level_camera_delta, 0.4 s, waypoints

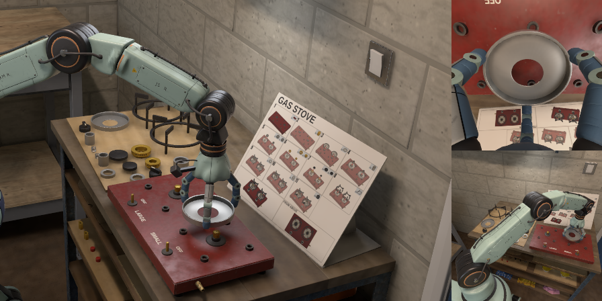R 19 873 1400, 0 100 0, 6 0 100, 117, tips 0 -67 147, 59 33 147, -57 33 147. Base. Camera 988, 3 46 89, 100 -7 0

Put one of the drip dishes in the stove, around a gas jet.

R523523458500499499485t500513501i480490501m519491500 B500500500
